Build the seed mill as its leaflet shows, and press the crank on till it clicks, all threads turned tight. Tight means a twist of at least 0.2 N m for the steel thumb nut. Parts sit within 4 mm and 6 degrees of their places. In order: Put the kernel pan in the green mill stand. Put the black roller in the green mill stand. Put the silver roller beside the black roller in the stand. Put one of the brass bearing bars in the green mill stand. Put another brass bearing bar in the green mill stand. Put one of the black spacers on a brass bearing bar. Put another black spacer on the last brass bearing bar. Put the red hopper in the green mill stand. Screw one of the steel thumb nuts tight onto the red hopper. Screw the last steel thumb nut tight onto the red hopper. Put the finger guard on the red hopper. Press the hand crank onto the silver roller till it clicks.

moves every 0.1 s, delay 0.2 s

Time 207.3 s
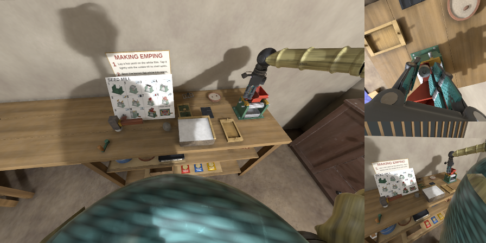C550 R611625409501600498540501592030e652532303

R499500500500448500500
R499499500499448501500
R500500500499448501500e505514500
R500500500500448501500
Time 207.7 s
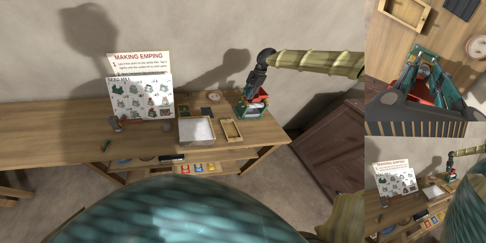C550 R611625409501600499462502593030e655536303

R500500500500448501500
R499499500500448500500
R499499500500452500500e505513499
R499500500500471500500
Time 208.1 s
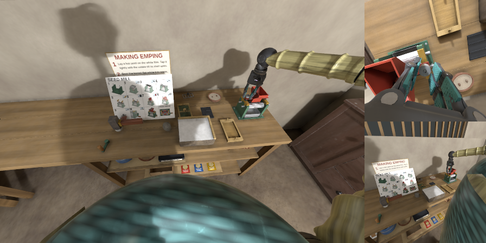C550 R611625409501600498408502539030e657541302

hold
hold
hold
R499499500500500500470
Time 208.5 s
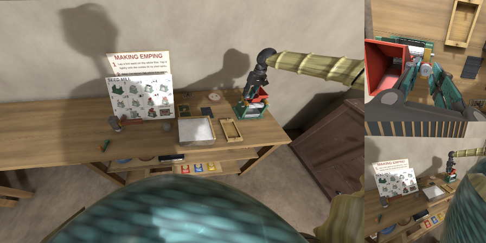C550 R611625409501600498400501504030e658545302

hold
hold
hold
R499500500500505500500
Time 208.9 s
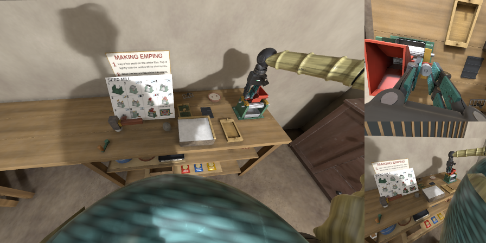C550 R611625409501600498400502504024e658545302

R499500500500524500500
R499500500500543500500
R498500500500551500500
R498500500500553499500e498495500
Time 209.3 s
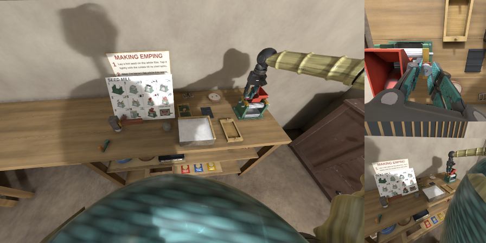C550 R612625409501600498404502528024e658544302

R497500500500553499500e496489500
R497500500501552499500
R497500501501552499500
R497500501500553500500
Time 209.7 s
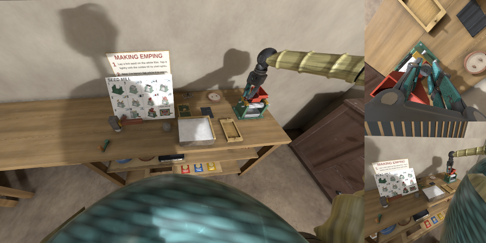C550 R612625409501600498453502588024e656541303

R497500502501553500500
R497500502501553500500
R499500502501553499500
R499500502501552499500
